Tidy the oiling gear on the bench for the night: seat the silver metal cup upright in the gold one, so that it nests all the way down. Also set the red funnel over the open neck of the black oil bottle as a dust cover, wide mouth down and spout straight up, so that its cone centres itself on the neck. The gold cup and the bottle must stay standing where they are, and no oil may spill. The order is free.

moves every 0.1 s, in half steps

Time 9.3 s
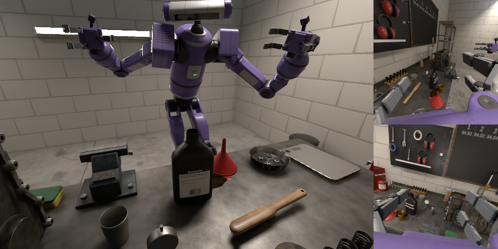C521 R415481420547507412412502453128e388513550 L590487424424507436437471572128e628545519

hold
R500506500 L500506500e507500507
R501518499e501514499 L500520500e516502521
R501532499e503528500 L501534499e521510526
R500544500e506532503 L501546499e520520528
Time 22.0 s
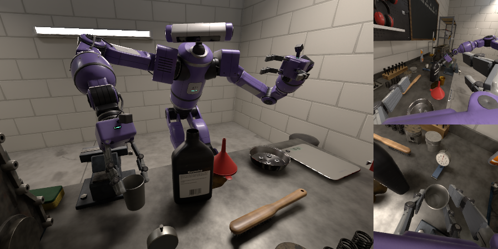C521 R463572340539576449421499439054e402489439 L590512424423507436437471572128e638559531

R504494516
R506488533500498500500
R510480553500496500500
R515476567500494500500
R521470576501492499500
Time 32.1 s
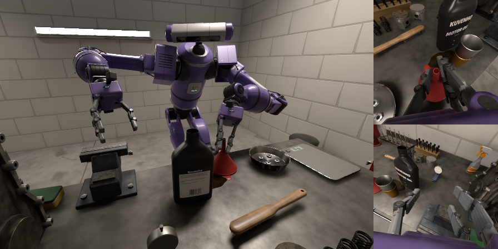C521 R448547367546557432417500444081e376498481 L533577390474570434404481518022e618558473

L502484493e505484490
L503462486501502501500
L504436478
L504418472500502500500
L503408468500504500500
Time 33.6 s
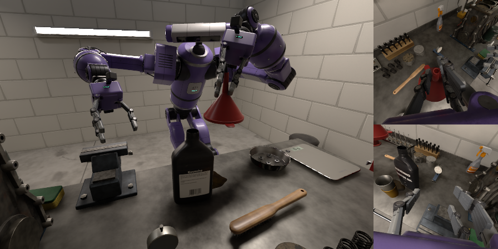C521 R448547367546557432417500444081e376498480 L525517366468571437406481527022e601518444

L417478454500504500500
L420496454
L431508457497502500500
L452514468
L470514479499502501500
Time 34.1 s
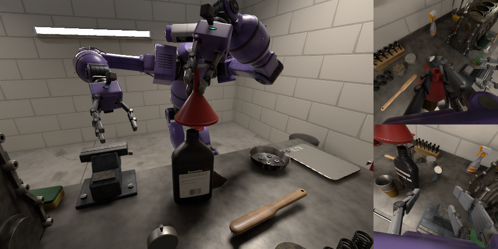C521 R448547367546557432417500444081e376498480 L505513354466571438406481529022e583512436

L486508488
hold
R500500500
hold
hold
hold
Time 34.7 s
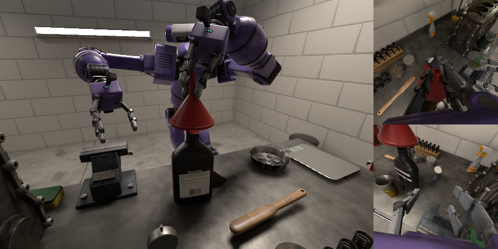C521 R448547367546557432417500444081e376498481 L502515352466571438407481530022e581513436

L500516500
L500534500
L501550499
L501556499
L500554500
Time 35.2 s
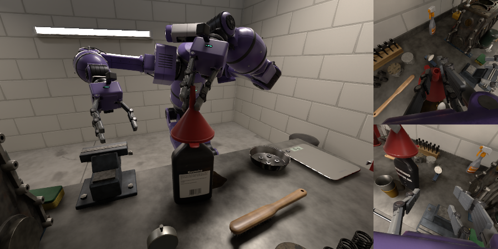C521 R448547367546557432417500444081e376498480 L502525352466571438407481530022e583519437

L499548501
L500536500
L500526500
L501522501
L500518500
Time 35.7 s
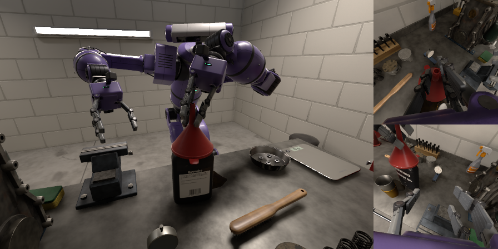C521 R448547367546557432417500444081e376498481 L502534352466571438407481530022e584525438

L500510500
hold
hold
L499502499500500500510
L499502499500500500532
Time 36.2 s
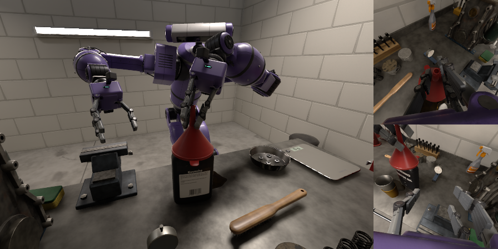C521 R448547367546557432417500444081e376498480 L503535352466570438407481530022e584525438

hold
hold
L500500500
hold
hold
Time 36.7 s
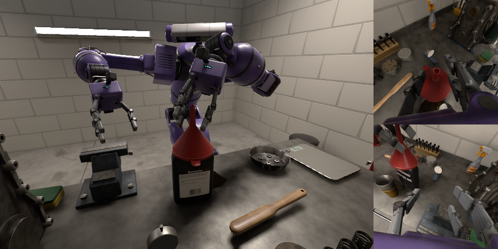C521 R448547367546557432417500444081e376498480 L502535352466571438407481530055e584525438

L501498501
L506486513
L516470526
L525450542
L530436554500500500504
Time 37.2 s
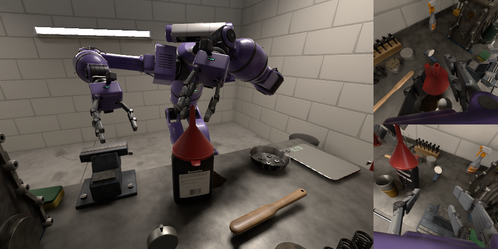C521 R448547367546557432417500444081e376498481 L506529358466570438407481530055e589523439

L534430561
L535426562501500501512
L534430561
L530438554501502499510
L522454539
